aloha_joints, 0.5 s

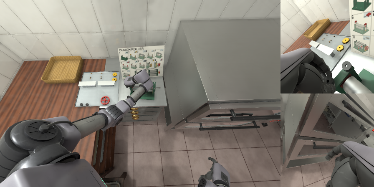R joints -15 6 125 4 -74 4, 390 -290 218, 0 0 -100, 100 0 0, 62, tips 15 -6 124, 25 99 125, 5 44 74, -11 40 66, -27 37 59. L joints 27 5 58 -30 -98 109, 500 426 160, 0 0 -100, 40 -92 0, 17, tips 15 -31 125, 22 -62 125, 5 -63 125, -12 -43 56, -28 -40 51. Torso joints 746. Base. Head 43 63. Camera 206 43 939, 33 31 -89, 68 -73 0
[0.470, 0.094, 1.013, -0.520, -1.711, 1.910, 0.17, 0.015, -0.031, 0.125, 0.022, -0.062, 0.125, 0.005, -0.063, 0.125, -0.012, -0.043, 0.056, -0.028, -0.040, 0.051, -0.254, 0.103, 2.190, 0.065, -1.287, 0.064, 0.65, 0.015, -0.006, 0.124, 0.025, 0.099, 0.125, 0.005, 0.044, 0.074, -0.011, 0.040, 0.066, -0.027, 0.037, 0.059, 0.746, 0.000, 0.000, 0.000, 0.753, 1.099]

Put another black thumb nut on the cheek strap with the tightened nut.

[0.474, 0.093, 0.963, -0.518, -1.671, 1.935, 0.02, 0.016, -0.052, 0.117, 0.021, -0.054, 0.123, 0.005, -0.049, 0.119, -0.012, -0.043, 0.056, -0.027, -0.039, 0.051, -0.254, 0.103, 2.190, 0.065, -1.287, 0.064, 0.65, 0.015, -0.006, 0.124, 0.025, 0.098, 0.125, 0.005, 0.044, 0.074, -0.011, 0.040, 0.066, -0.027, 0.038, 0.059, 0.746, 0.000, 0.000, 0.000, 0.753, 1.099]
